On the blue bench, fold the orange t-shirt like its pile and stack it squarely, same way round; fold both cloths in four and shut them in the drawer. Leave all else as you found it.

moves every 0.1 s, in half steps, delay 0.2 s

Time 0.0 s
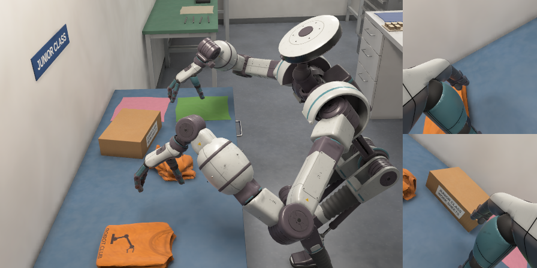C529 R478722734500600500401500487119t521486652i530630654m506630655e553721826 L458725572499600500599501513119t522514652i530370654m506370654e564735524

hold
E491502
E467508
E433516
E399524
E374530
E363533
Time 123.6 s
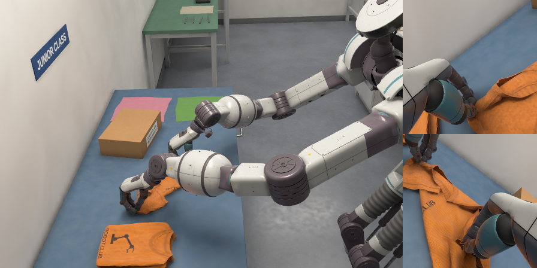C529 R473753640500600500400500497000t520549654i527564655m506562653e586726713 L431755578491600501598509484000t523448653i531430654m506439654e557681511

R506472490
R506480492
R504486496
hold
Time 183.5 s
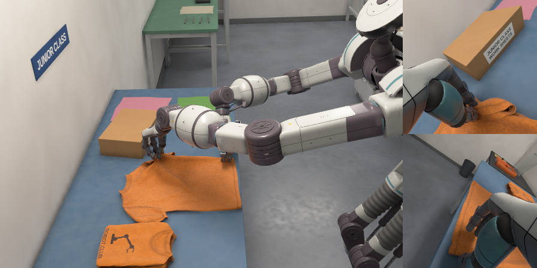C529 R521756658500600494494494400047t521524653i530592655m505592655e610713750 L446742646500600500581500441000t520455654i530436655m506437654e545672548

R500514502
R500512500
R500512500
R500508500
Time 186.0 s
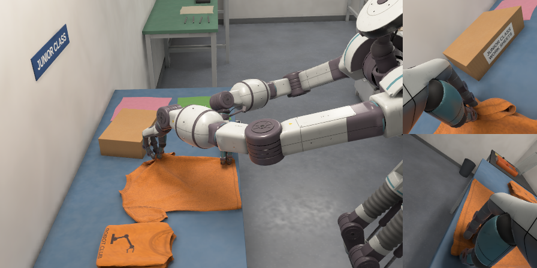C529 R521759655500600494494494400019t521532654i530571655m506571655e609715747 L446742646500600500581500441000t520455654i530436655m506437654e545672548

R500512490m500495500
Rt500507500i500495500m500495500
Rt500507499
Rt501508499
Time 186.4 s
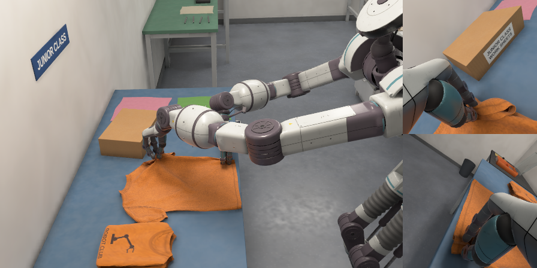C529 R521759653500600494494494400004t521539654i530564655m505563655e609716746 L446742646500600500581500441000t520455654i530436655m506437654e545672548

Rt501509499
hold
Rt501505499i500499500
Rt501514496i499493498m501496498
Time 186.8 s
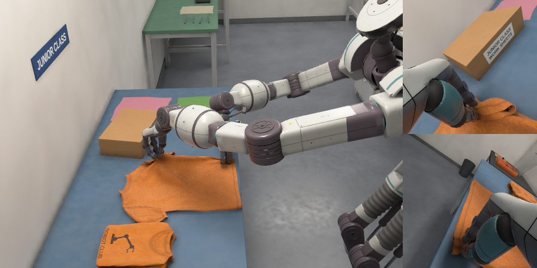C529 R521759653500600494494494400000t521542654i530561654m505561655e609716746 L446742646500600500581500441000t520455654i530436655m506437654e545672548

Rt503523492i499487494m501493496
Rt503530489i498482492m501491495
R504510498
R506506498
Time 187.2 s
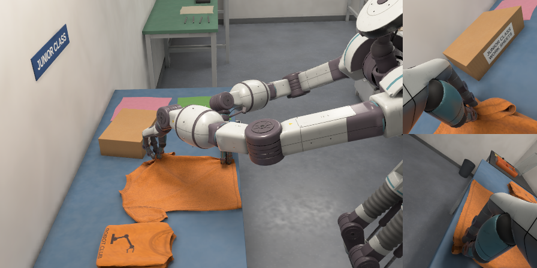C529 R521759653500600494494494400000t521544654i530561654m506559654e609716746 L446742646500600500581500441000t520455654i530436655m506437654e545672548

R508504498i495485493
R510500500
R512498502
R510496502
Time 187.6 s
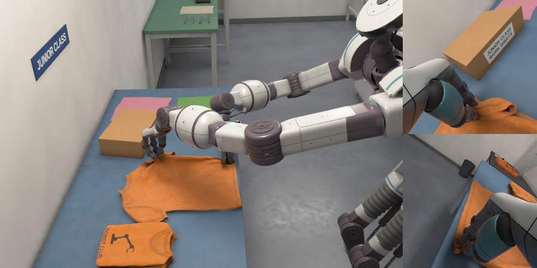C529 R522760653500600493494493400000t521545654i534559654m506559654e609716747 L446742646500600500581500441000t520455654i530436655m506437654e545672548

R508496500
R506498500
hold
hold
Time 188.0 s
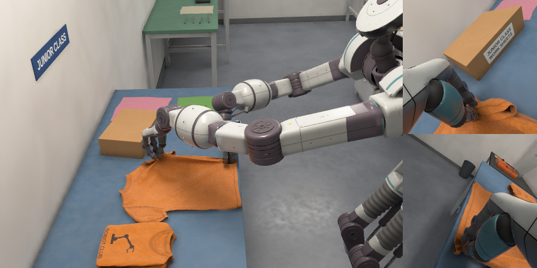C529 R524759653500600493494493400000t520546653i532559654m506560654e611716748 L446742646500600500581500441000t520455654i530436655m506437654e545672548

hold
hold
R500500500 L498500500
L496502500
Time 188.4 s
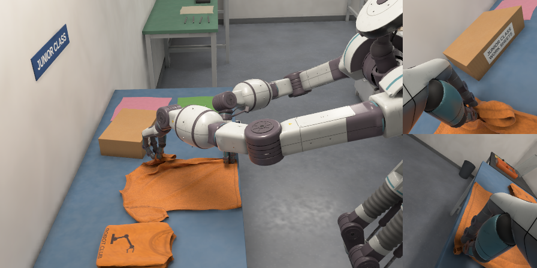C529 R524759653500600493494493400000t520546653i532559654m506560654e611716748 L446742646500600500581500441000t520455654i530436655m506437654e545672548

L494502502
L492502504
L490500506
L490502506
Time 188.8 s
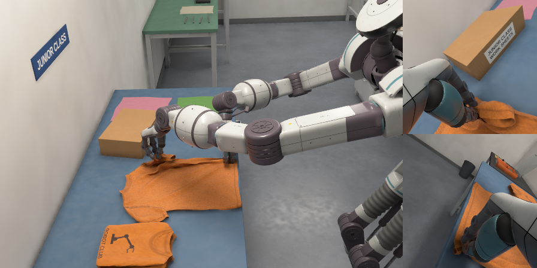C529 R524759653500600493494493400000t520546653i532559654m506560654e611716748 L445742646500600500581500441000t520455654i530436655m506437654e545672549

L490502504
L490502502
L490500502
L494500504
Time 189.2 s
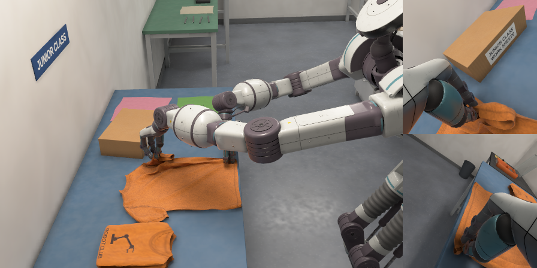C529 R524759653500600493494493400000t520546653i532559654m506560654e611716748 L443742647500600500581500441000t520455654i530436655m506437654e545673552

L494500504
hold
hold
hold
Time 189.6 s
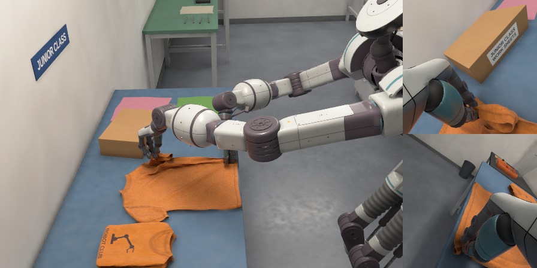C529 R524759653500600493494493400000t520546653i532559654m506560654e611716748 L442742648500600500581500441000t520455654i530436655m506437654e545673554

hold
L498498506t502493498i500506498
R500500502 L498496512502500502500t502485495i499511496m500503498
R502498502 L500492520502500504500t503476492i499516494m501506497
R502498502 L500492524502500504500t504470488i498520491m501507496
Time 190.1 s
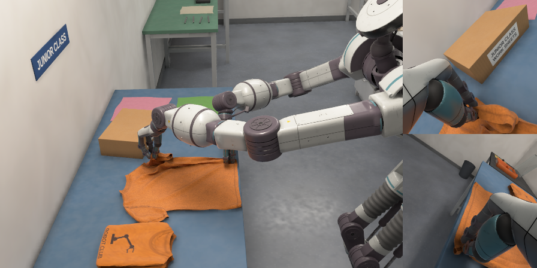C529 R524759653500600493494493400000t520546653i532559654m506560654e611716748 L441742648500600500581500441000t520455654i530436655m506437654e545673555

R502498502 L500492528502502504500
R502498502 L498494530504500504500
R502498502 L498496530504500504500t504472489
R502498502 L498496530504500506500e498496514
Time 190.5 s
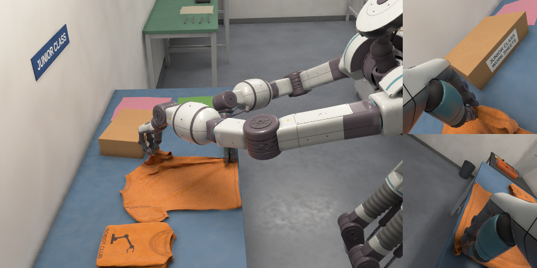C529 R524758653500600493494493400000t520546653i532559654m506560654e611716749 L441740653497600502580503441000t520453654i533437655m506437654e545673558

R502498504 L500498528504500506500
L500498530504500506500
R502498502 L500502530
R502498502 L498504530502500504500
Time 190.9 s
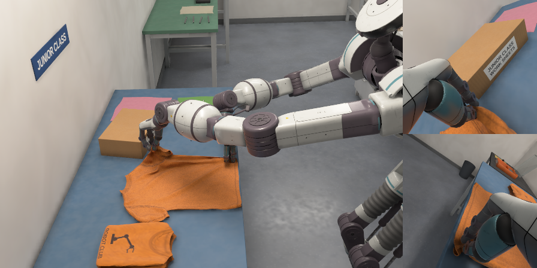C529 R525758654500600493494493400000t520546653i532559654m506560654e612715749 L441740660494600505580508441000t520453654i533437655m506437654e545673561

L498508528502500504500
R500498502 L500508528504500506500
R502500502 L500510528
R502498502 L498512526502500504500
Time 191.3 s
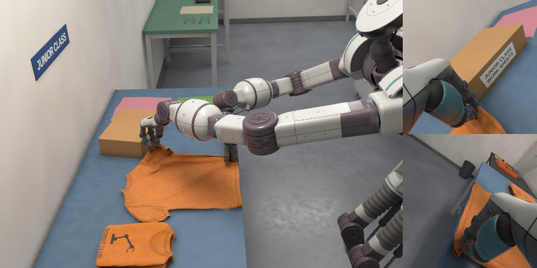C529 R525757654500600493494493400000t520546653i532559654m506560654e612715750 L441740666491599506580511441000t520453654i533437655m506437654e545674565

R502500504e500492506 L498514526502500504500
L500518526504500504500
R500500502 L500516522504500504500
R502500500 L500514518502500504500
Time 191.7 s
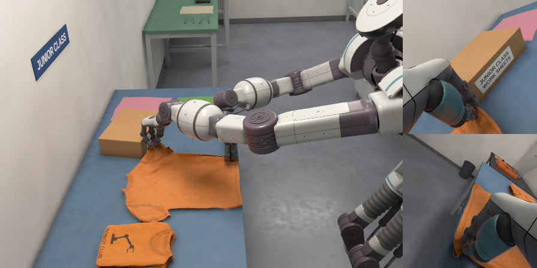C529 R525757655500600493494493400000t520546653i532559654m506560654e612714750 L440743672488599508580514441000t520453654i533437655m506437654e546676570

R502498502 L498510512
L500508510
L500504506
hold
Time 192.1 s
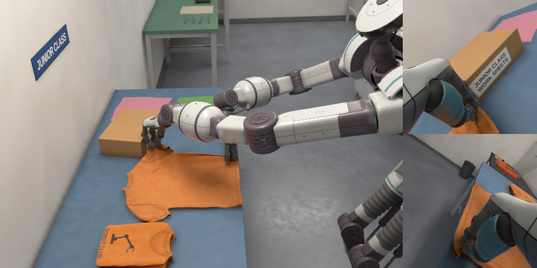C529 R525757655500600493494493400000t520546653i532559654m506560654e612714751 L440746676486599510579517441000t520453654i533437655m506437654e547678574

hold
hold
hold
R500498500 L500496494
R500496498502500500500 L500490488500502498500
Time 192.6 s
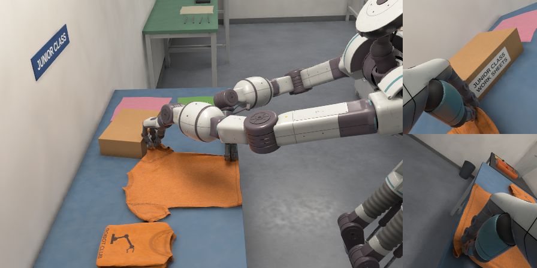C529 R525757655500600493494493400000t520546653i532559654m506560654e613714751 L440746676486599510579517442000t520453654i533437655m506437654e547679575

R500494494504500500500 L498484480498502496500e494484484
R500492492506500500500 L498480474496504496500e494480482
R500492494506500500500 L498480470496504496500
R498490494 L500482470496504494500
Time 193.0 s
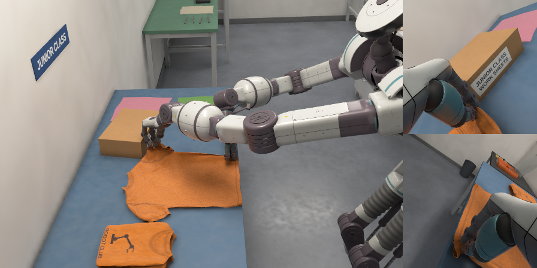C529 R526756654500600495494495400000t520546653i532559654m506560654e611713750 L440744672488599509579515440000t520453654i533437655m506437654e546676571

R500494492504500500500 L500486468496504494500
R500494492506500500500 L498486468496504494500
R500494490506500500500 L498488466498504496500
R500494490506500500500 L498492466498506496500
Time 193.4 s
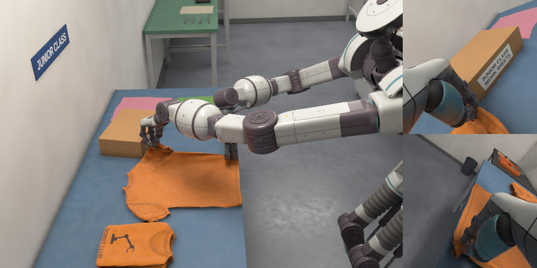C529 R525755653500600498494498400000t520546653i532559654m506560654e610713750 L440741667491599506577511438000t520453654i533437655m506437654e546675568

R500496490506500500500 L498494464498508496500
R500496490508500500500 L500494466498508496500
R500498490508500500500 L500496464498508498500
R500496490506500500500 L498496464500508498500e500492470
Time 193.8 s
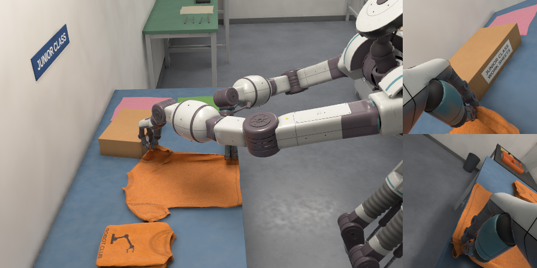C529 R525754652500600503494503400000t520546653i532559654m506560654e607712748 L440739659494600505575508434000t520453654i533437655m506437654e545674563

R500498488506500500500i496484493 L500496464500508498500e498494474
R500498488506500500500 L498496464498506498500
R500498488506500498500 L500500466498508498500
R500500490508500498500 L500502464498508498500
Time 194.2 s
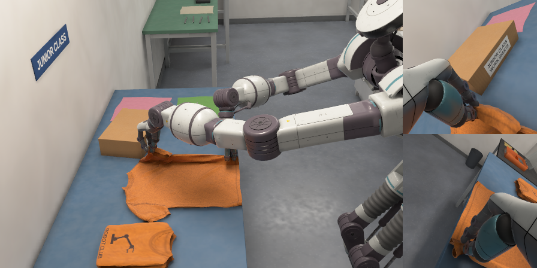C529 R525753649500600508494508400000t521546654i533559654m506559654e604712746 L440738651495600504571506429000t521453654i533437655m506437654e545674556

R498500490508500500500 L498504464498508498500
R500502488506500500500 L498508466498508498500
R500502490506500500500 L500512468498508496500
R500502490506500500500 L500514466496506496500
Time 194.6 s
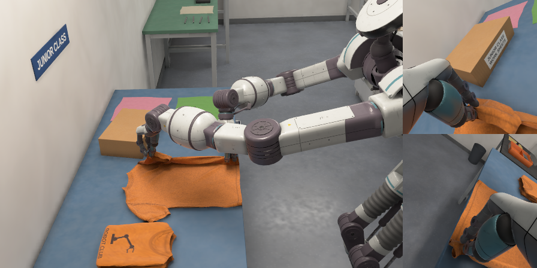C529 R525753647501599513494513401000t521546654i534559654m506559654e600712744 L439739643497600503566504425000t521453654i533437655m506437654e545675552

R500502490506500500500 L500516468498506498500
R500504490506500500500 L498518470498508498500
R500504490506500500500 L498520470498508498500
R500504490508500500500 L500518472498508498500
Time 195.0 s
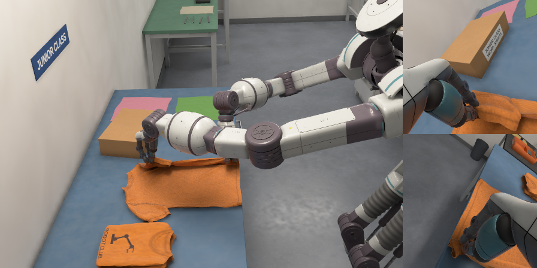C529 R525754645501598517494517402000t521546654i534559654m506559654e598712741 L439742636499600501562502422000t521453654i533437655m506438654e546677549

R500504490508500500500 L500520472498508498500
R500506490506500500500 L500522472498508498500
R500508492506500500500 L500524472500508500500
R500508492506500500500 L500524474500510500500
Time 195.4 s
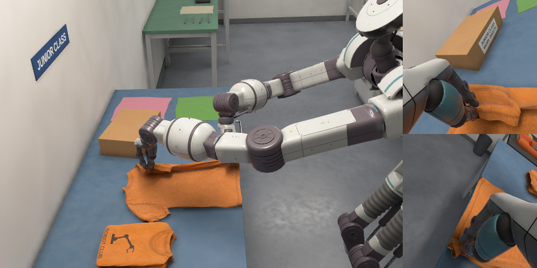C529 R525755643501597522495522403000t521546654i534559654m506559654e595712739 L439746630500600500558500418000t521453654i533437655m506438654e547680549

R500506490506500500500 L500522478500508500500e500506498
R500506492 L500522482500506500500
R500506496504500500500 L500518486500506500500
R500504498 L500512490
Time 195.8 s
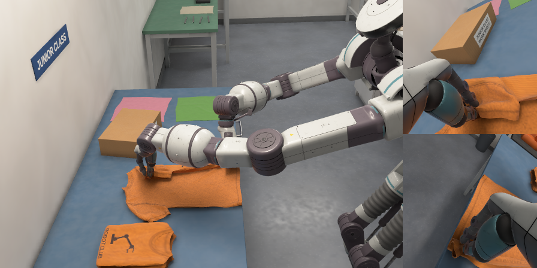C529 R525756642501597526495526404000t521546654i534559654m506559654e594713737 L439751626500600500553500415000t521453654i533437655m506438654e547681548

hold
hold
hold
hold
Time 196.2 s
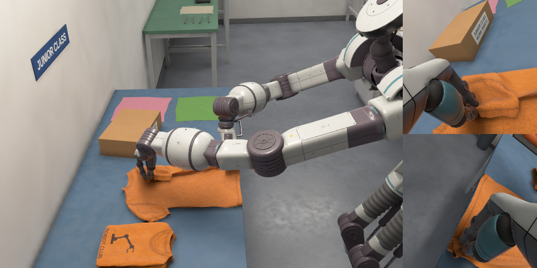C529 R525757641501596527495527404000t521546654i534559654m506559654e593713736 L439753624500600500551500414000t521453654i533437655m506438654e548683548

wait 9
L498496500496500500500
R500498500 L498492500494502500500
R500496498 L498488502490502502500
L498488502486500502500
R502498498 L496486502484500502500
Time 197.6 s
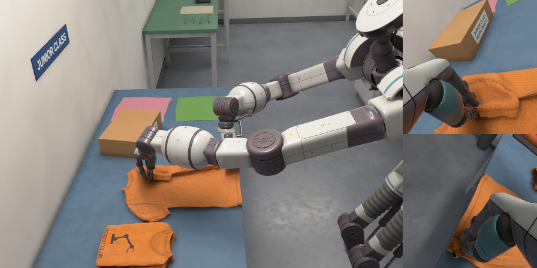C529 R525756641501596527495527404000t521546654i534559654m506560654e593713736 L439752624500600498551498414000t521453654i533437655m506438654e547681549

R502498498 L496488502484502502500
L498494500486502502500
R500498498 L496496500486500502500
R500498496 L496498500484500502500
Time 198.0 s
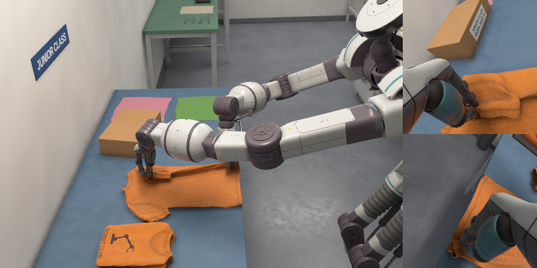C529 R525756641501596527495527404000t521546654i534559654m506560654e593713736 L438749624498599488550490414000t521453654i533437655m506438654e546677552

L498500500484502502500
R502502498 L498504498484502502500
L498508498486502502500
R500502496 L498512500486502502500
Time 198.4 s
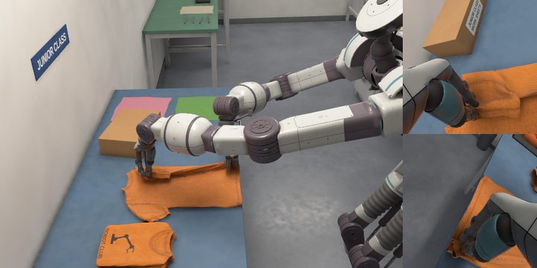C529 R525756640501596527495527404000t521546654i534559654m506560654e592713736 L437749624497597477550482415000t521453654i533437655m506438653e545675556

R500502496 L498516496484502502500
L498516496486504502500
R502502498 L498514498490502504500
L498512496492502502500
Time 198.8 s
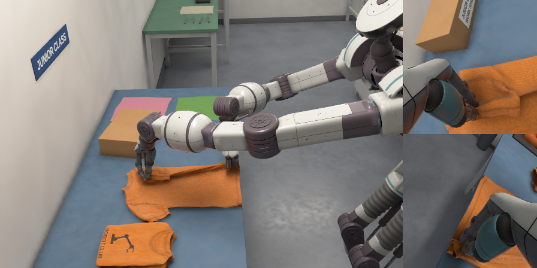C529 R525756640501596527495527404000t521546654i534559654m506560654e592713735 L437752623495594466549473417000t521453654i533437655m506438653e545674562

R500502498 L500510498494502502500
hold
hold
hold
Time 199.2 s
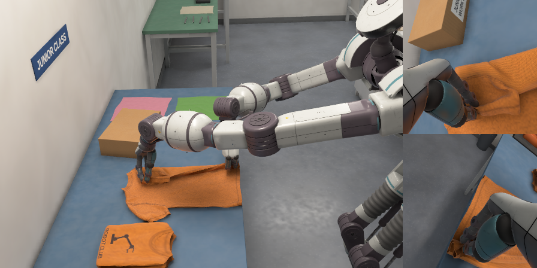C529 R525756639501596527495527404000t521546654i534559654m506560654e592713735 L437754622493592461548469418000t521453654i533437655m506438653e545675564

hold
R500500498498500500500i495486493 L500500498i496519492
R500498496494500500500t503518493i496493497m501500498 L502500496t503482493i496511495m500500498
R500498496492500500500t501500498i497510500m500512500 L502500494t502500498i499493500m500488501
R502498496492500500500t501488500i498519502m500516501 L502500494t504512500i502483501m500485500
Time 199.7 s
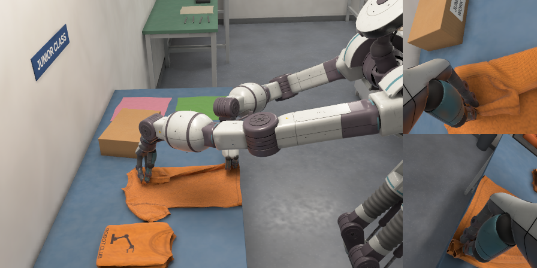C529 R525756639501596527495527404000t521546653i533559654m506560654e592713735 L437754622492592461548469418000t520453654i531437655m506438653e545675564

R500498496492500500500t502485501i499523500m500521501 L502500496t503514500i502481500m500485501
R500496496492500500500t501485501i499518500 L504500496t501515501i501482500m500488501
R500496496492502500500t500494500i499508499m500508500 L504502496t500506500i501492499
R500498494492502500500m500502500 L504502494t500501500i500498499
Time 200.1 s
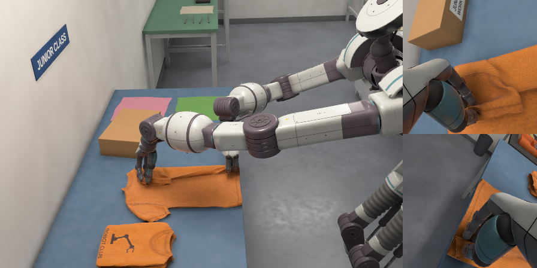C529 R525756638501598520495521402023t521536653i531579655m506579655e594715736 L437754621492592461549469418023t522465653i529421655m506422654e545675561

R500498494492500500500t500501500i500499500 L504500496m500499500
R500498496492500500500 L502500496i500501500
R500498496492500502500 L502500496
R500498496492500502500 L502500494e496492494
